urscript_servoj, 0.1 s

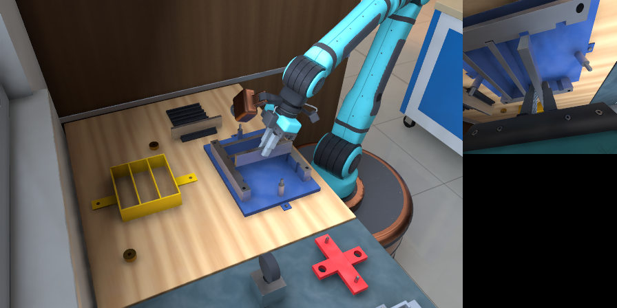R joints -1 -29 135 -12 51 27, 442 -29 94, 40 -15 -90, 35 94 0, 12. Camera 1054 467 765, -53 -54 -66, -71 70 0
servoj([-0.0171, -0.5066, 2.3523, -0.2084, 0.8923, 0.4752])
rq_move(228)

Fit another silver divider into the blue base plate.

servoj([-0.0144, -0.5081, 2.3594, -0.2121, 0.8831, 0.4752])
rq_move(255)
